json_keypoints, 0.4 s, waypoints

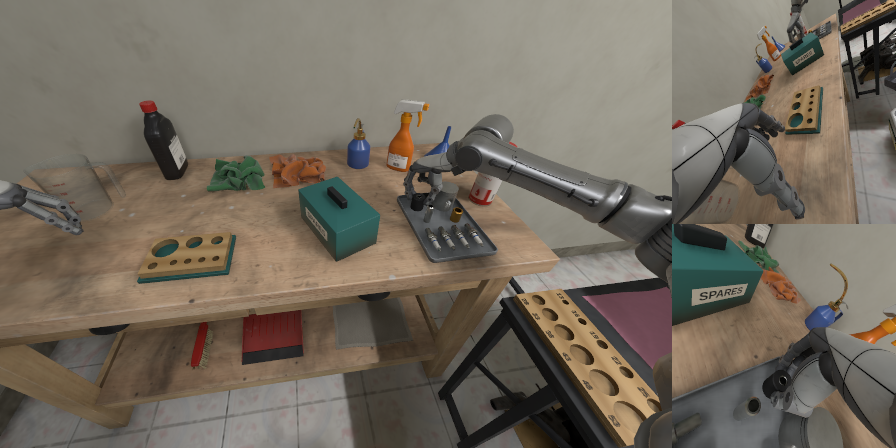R 705 -322 200, 0 0 -100, 82 58 0, 28, tips 15 27 134, 26 71 135, 7 71 135, -11 43 65. L 539 474 303, 0 0 -100, -58 82 0, 104, tips 9 10 133, 25 -112 135, 6 -113 135, -11 -113 131. Base. Head -8 42. Camera 138 -11 648, 73 -10 -67, -14 -99 0
{"right": {"points": [704.9, -322.3, 319.8, 685.4, -335.7, 199.7, 724.3, -308.2, 199.8], "thumb": [14.7, 27.1, 133.8], "index": [26.0, 71.0, 135.5], "middle": [6.8, 70.8, 135.1], "ring": [-10.6, 43.5, 65.3]}, "left": {"points": [538.4, 474.0, 422.9, 503.3, 524.3, 302.6, 574.6, 423.2, 303.3], "thumb": [8.8, 10.0, 133.1], "index": [24.9, -112.4, 134.9], "middle": [6.5, -112.6, 135.3], "ring": [-11.4, -113.2, 131.3]}, "base": [0.0, 0.0, 0.000], "head": [-0.138, 0.734]}

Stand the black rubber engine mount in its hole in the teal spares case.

{"right": {"points": [705.3, -322.2, 358.5, 691.9, -331.3, 238.5, 718.5, -312.4, 238.5], "thumb": [15.8, 43.3, 129.8], "index": [24.7, 62.6, 133.4], "middle": [6.9, 62.3, 132.2], "ring": [-10.7, 44.7, 61.3]}, "left": {"points": [538.4, 474.1, 422.9, 503.4, 524.4, 302.6, 574.7, 423.3, 303.2], "thumb": [8.8, 9.9, 133.1]}, "base": [-0.1, -0.1, -0.001]}
